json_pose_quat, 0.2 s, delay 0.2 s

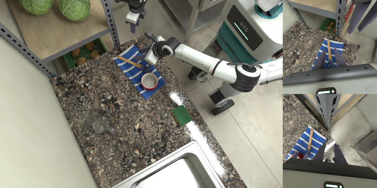R 516 -326 149, 5 -9 -99, -77 -64 1, 36. L 569 -189 126, 35 -51 -79, -82 -57 0, 36. Camera 781 293 1147, -12 -27 -95, -88 48 -3
{"right": {"position": [0.516, -0.326, 0.149], "rotation": [0.028, 0.904, -0.424, 0.044], "gripper": 0.036}, "left": {"position": [0.569, -0.189, 0.126], "rotation": [0.151, 0.838, -0.438, 0.289], "gripper": 0.036}}

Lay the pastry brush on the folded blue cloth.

{"right": {"position": [0.516, -0.325, 0.149]}, "left": {"position": [0.542, -0.171, 0.168], "rotation": [0.150, 0.838, -0.439, 0.286]}}
